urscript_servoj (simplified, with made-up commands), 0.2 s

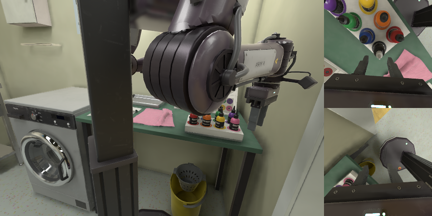R joints -26 3 -11 125 -12 -99 102, 305 -157 157, 0 0 -100, -98 -19 0, 49. L joints -16 6 -13 115 15 -99 86, 357 185 139, 0 0 -100, -100 5 0, 49. Torso joints 927. Base. Camera -159 -389 343, 45 83 -32, 88 -46 4
right: servoj([-0.4530, 0.0611, -0.1883, 2.1835, -0.2027, -1.7315, 1.7723])
right: rq_move(141)
left: servoj([-0.2816, 0.1096, -0.2225, 2.0148, 0.2619, -1.7242, 1.5055])
left: rq_move(141)
set_torso([0.927])
set_base([0.000, 0.000, 0.0000])

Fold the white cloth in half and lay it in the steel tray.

right: servoj([-0.2994, 0.0746, -0.3384, 2.0747, -0.1334, -1.7687, 1.9829])
left: servoj([-0.1991, 0.0973, -0.2070, 1.9902, 0.2407, -1.7849, 1.4635])
set_base([0.000, 0.000, -0.0001])
